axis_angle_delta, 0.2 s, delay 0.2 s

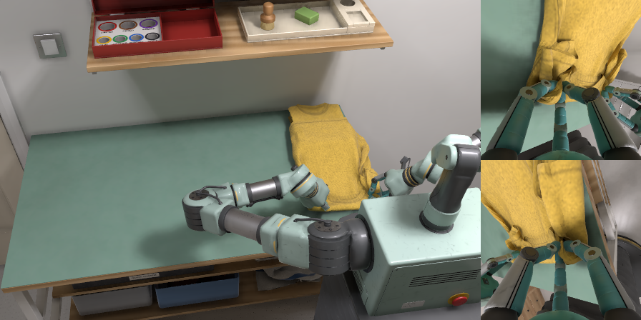R 417 -77 816, 35 44 -82, -72 -43 -54, 2, tips 0 -7 147, 9 7 148, -9 4 148. L 417 91 815, 35 -47 -81, 65 -51 57, 1, tips 0 7 148, 9 -6 148, -7 -5 149. Base. Camera -551 503 1993, 70 -11 -70, -14 -99 1

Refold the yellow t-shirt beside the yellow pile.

right position: -1.3 0.0 -0.2; rotation: -0.08 0.99 0.15 1.8; gripper: 3.5; thumb: 0.0 2.7 -1.8; index: -3.4 -2.1 -3.0; middle: 3.3 -1.8 -2.9
left position: -1.4 -0.1 -0.3; rotation: 0.25 0.81 -0.53 2.0; gripper: 3.9; thumb: 0.0 -2.9 -2.0; index: -3.3 2.0 -2.9; middle: 3.5 2.1 -3.1
base: 0.0 0.0 0.0
